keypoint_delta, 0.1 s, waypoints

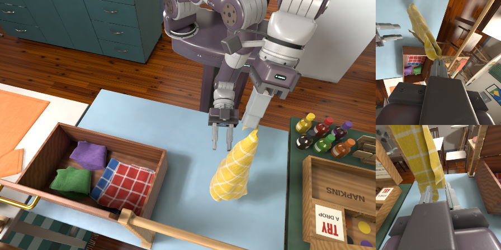R 118 651 342, -8 29 -95, -100 0 8, 35. L 130 374 256, -22 88 -42, -8 -45 -89, 1. Base. Camera 1657, 1 84 55, 100 -1 0

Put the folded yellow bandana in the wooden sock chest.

R504510445477496497479495508 L500500500499502504499498496 B500500500
